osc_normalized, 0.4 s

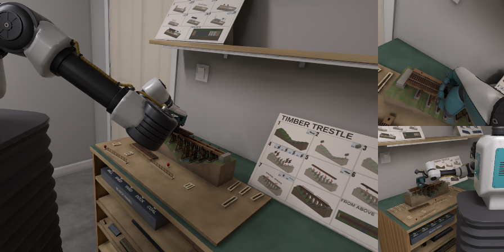R 411 -502 129, 12 -2 -99, 62 -78 9, 0, tips 18 39 106, 19 51 108, 7 45 63, -10 42 56, -22 41 51. Base. Camera -507 -541 462, 95 -2 -32, 1 -100 9

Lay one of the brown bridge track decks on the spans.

[0.003, -0.001, -0.033, 0.000, 0.000, 0.000, 1.00, 0.000, 0.000, 0.000, 0.000, 0.000, 0.000, 0.000, 0.000, 0.000, 0.000, 0.000, 0.000, 0.000, 0.000, 0.000, 0.000, 0.000, 0.000]
